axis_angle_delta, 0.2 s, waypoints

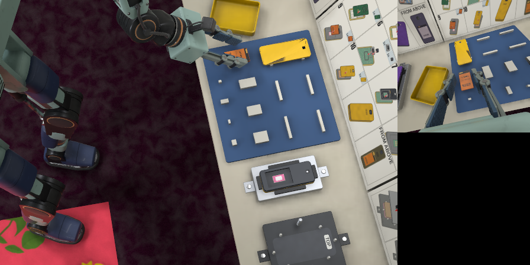R 558 179 868, 65 25 -72, 37 -93 1, 45. Camera 654 -508 2194, -10 34 -94, 98 18 -4

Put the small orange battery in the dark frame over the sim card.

position: 0.0 -0.2 -0.8; rotation: 0.69 0.06 -0.72 0.4; gripper: 3.0
